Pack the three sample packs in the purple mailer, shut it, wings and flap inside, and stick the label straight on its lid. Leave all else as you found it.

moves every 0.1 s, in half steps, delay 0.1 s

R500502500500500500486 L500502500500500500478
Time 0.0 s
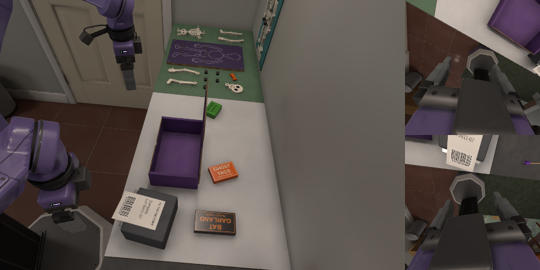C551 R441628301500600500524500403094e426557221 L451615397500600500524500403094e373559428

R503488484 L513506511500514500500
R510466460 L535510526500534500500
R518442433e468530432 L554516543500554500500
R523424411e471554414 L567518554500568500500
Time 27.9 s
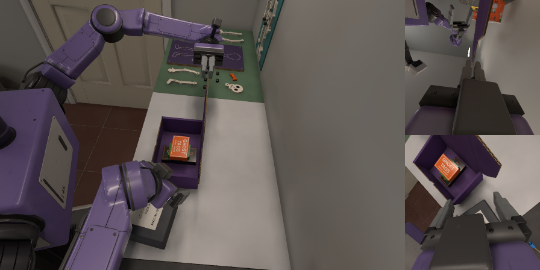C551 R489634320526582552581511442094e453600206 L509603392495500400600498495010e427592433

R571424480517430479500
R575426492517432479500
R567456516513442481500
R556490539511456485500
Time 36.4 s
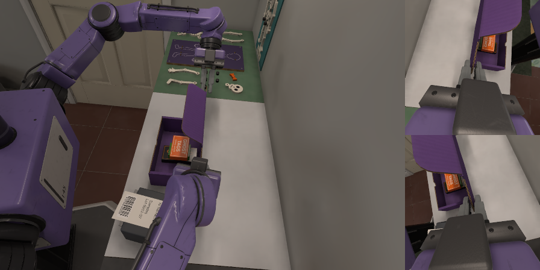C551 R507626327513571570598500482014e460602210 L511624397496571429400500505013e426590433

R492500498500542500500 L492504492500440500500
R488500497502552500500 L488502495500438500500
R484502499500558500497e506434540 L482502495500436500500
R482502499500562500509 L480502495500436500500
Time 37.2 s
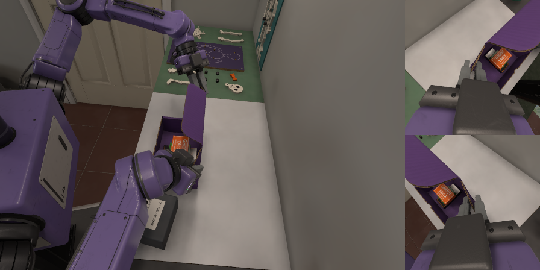C551 R504626328547571552574500433015e455591213 L508626396541571443419500442015e401583440

R484502505502564500500e494384618 L481502485500438500500e446446465
R486502505502564500500e499396628 L483502485500436500500e452452463
R488502507500564500500e505408636 L483502483500436500500e465480484
R487502511500562500500e508422641 L483502481500438500500e477506509
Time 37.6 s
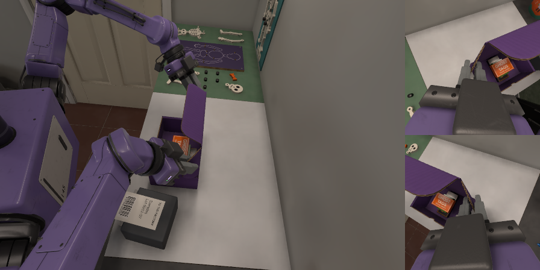C551 R501626329562571534549500413015e453577223 L505626394557571459442501419014e392573434

R487502519500554498500e514438639 L483500473498448498500e491520522
R484500529500542498500e513450633 L484498465498458498500e499522522
R484500535 L484498457e505518518
R486500537502514500500 L484498455500486500500e507516516
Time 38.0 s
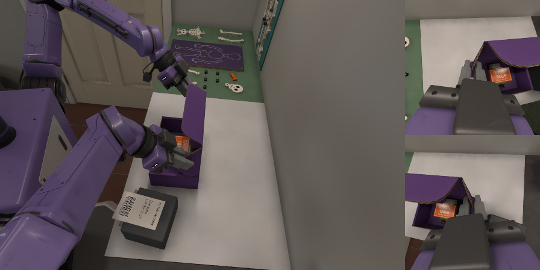C551 R499626332569571515521500402014e453567238 L502626392567571477468500405014e388571432

R491500526 L488498465e507518518
hold
hold
R498502500500498500500 L498500492
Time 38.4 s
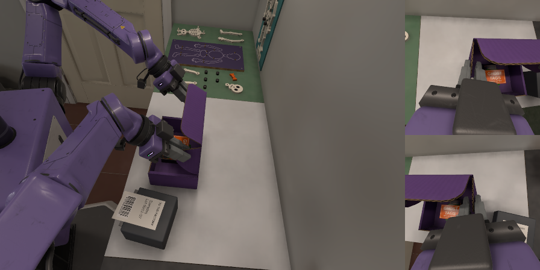C551 R498626337570571510515500401015e453564246 L500626387568571482474500404014e389570431

hold
hold
hold
hold
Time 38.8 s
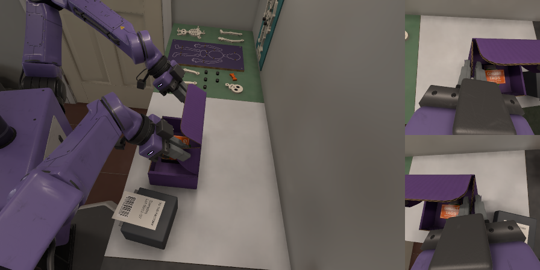C551 R497626338570571510515500401015e453564246 L500626386568571482474500403014e389570431

R500500496500500500540 L498498494500500500540
R500500496500500500540 L498498494500500500540
R500500496500500500536 L498500494500500500540
L500500496500502500519
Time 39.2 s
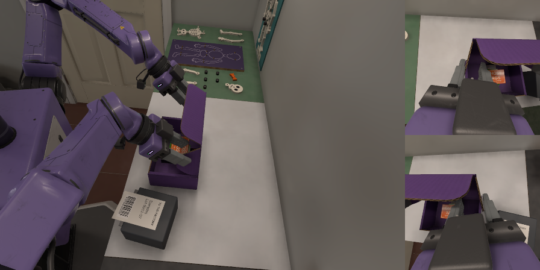C551 R497626338570571510515500401055e453564246 L500626386568571482474500403049e389570431

hold
hold
R496498492 L496496500
R479482477e501498512 L481480513e485558557
